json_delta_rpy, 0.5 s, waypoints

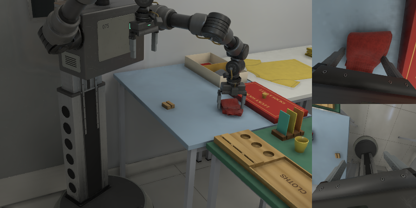R 315 -35 380, 0 0 -100, 0 -100 0, 110. L 465 448 21, 0 0 -100, 74 67 0, 106. Base. Camera 1227 -1082 822, -57 70 -43, 77 64 3

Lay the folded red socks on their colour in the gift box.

{"right": {"position": {"x": -0.7, "y": -0.5, "z": 0.3}}, "left": {"position": {"x": -1.0, "y": -0.4, "z": -6.7}, "rotation": {"roll": 0.0, "pitch": -0.2, "yaw": -0.1}, "grip": 0.48}}
